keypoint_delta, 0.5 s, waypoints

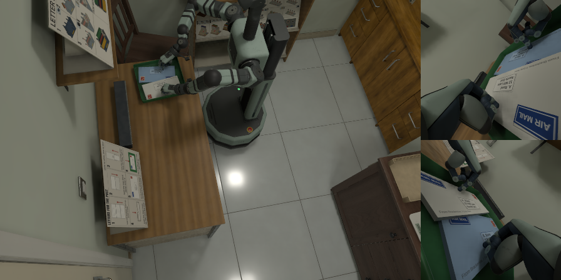R -171 1750 1175, -28 93 -22, -76 -36 -55, 0, tips 17 37 68, 14 42 105, 5 37 63, -9 34 56. L -151 1746 1006, -34 94 7, 91 34 -23, 0, tips 18 -37 67, 15 -40 104, 5 -37 62, -8 -33 56. Base. Camera 2589, 6 93 37, 100 -7 0

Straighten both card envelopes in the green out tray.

R498506520505503506498500501t500500500i500500500m500499500r500500500 L499500500501501501501501501t500499500i500501500m500501501r500500500 B500500500
